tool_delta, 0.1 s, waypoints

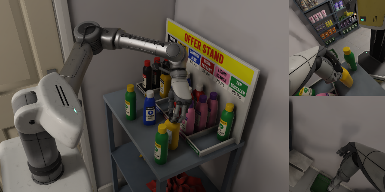R 388 391 166, 0 100 0, 89 0 45, 104, tips 9 -10 133, 25 112 135, 7 113 135, -11 113 131. L 112 659 799, -18 98 -7, -33 0 94, 22, tips 15 -31 134, 26 -69 136, 6 -70 135, -11 -44 64. Base. Camera 826, 0 58 82, 100 0 0

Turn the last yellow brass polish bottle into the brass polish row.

R500499499500500500500 L506500471500500499485t502474490i497514495m500513495r500499498 B500500500
